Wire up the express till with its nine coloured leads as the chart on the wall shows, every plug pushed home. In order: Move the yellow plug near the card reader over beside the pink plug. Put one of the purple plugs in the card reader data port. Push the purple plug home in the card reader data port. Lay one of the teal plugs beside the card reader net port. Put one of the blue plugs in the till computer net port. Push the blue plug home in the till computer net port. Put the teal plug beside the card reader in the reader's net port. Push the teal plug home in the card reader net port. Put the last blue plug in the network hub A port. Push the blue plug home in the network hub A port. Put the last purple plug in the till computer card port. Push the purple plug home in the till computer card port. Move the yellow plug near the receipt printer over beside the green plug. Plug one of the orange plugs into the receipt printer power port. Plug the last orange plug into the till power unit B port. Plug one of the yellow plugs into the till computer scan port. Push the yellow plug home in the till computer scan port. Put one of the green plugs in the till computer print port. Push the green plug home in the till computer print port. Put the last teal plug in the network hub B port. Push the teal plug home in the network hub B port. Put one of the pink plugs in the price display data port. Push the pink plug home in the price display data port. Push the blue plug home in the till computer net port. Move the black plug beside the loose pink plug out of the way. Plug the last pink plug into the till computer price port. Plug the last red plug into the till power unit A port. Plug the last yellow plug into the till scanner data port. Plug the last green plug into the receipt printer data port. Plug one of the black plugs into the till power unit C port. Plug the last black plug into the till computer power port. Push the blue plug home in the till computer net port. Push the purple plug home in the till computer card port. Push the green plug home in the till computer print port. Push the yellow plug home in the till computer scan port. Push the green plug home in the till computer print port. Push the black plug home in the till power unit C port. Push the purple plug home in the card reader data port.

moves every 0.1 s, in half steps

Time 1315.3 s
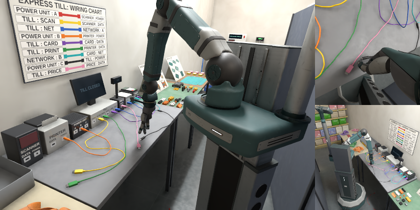C521 R492620467506580440493560579000t545553615i520545619m505537570e510476458

Rt505500498
Rt503500499
hold
hold
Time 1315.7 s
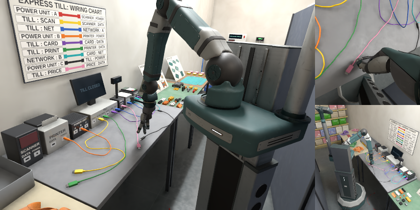C521 R492620467506580440493560579000t553553613i520545619m505537570e510476458

hold
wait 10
R496516484500498502500
R492532467502496501500
R490540459500496500500
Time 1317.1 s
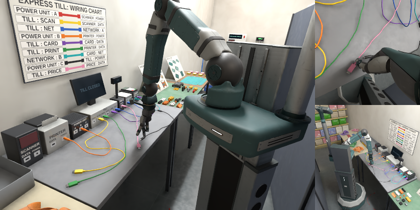C521 R491622465506580440492560580000t554553613i520545619m505537570e508478457

R490540461500496500500
R494536475500496500500
R497532486
R497526495
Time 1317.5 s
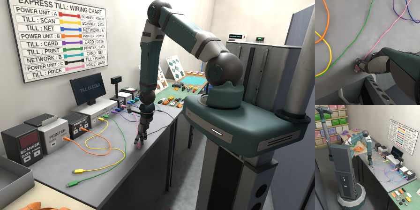C521 R490631458508580440490560579000t554553613i520545619m505537570e502484457

R497518497
R498510499
hold
Rt499502498
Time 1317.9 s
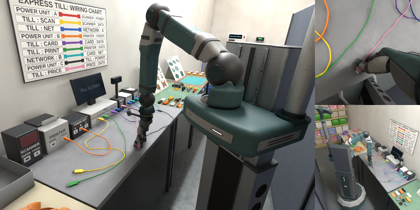C521 R489633458507580440490560579000t554552613i520545619m505537570e501487458

R500502500500500500500t499502497
Rt499500498
Rt500498501
Rt500497501i500499501
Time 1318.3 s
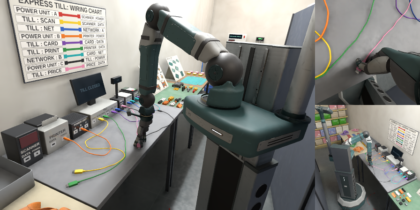C521 R489633458507580441490560579000t553552611i520545619m505537570e501487458

R500502498t500499500i500499500
Rt500502499
Rt499505498i500501501
Rt499508497i501502501
